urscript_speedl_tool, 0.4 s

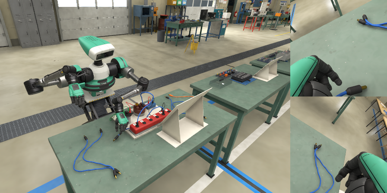R -364 597 948, 1 100 0, 52 -1 -85, 16, tips 15 25 124, 16 68 125, 6 44 74, -10 40 66, -21 39 60. L -157 858 1024, -19 97 -14, -64 -2 77, 15, tips 15 -25 125, 15 -68 126, 6 -44 74, -10 -40 66, -22 -39 60. Base. Camera 917, 2 48 88, 100 -4 0

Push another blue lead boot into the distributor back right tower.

speedl(in_tool([0.000, 0.000, 0.000, 0.00, 0.00, 0.00]), a=5) # right
rq_move(215) # right
set_thumb([0.000, 0.000, 0.000]) # right
set_index([0.000, 0.000, 0.000]) # right
set_middle([0.000, 0.000, 0.000]) # right
set_ring([0.000, 0.000, 0.000]) # right
set_little([0.000, 0.000, 0.000]) # right
speedl(in_tool([0.004, -0.001, 0.007, 0.01, -0.02, -0.02]), a=5) # left
rq_move(213) # left
set_thumb([0.000, 0.000, 0.000]) # left
set_index([0.000, 0.000, 0.000]) # left
set_middle([0.000, 0.000, 0.000]) # left
set_ring([0.000, 0.000, 0.000]) # left
set_little([0.000, 0.000, 0.000]) # left
set_base([0.000, 0.000, 0.000])
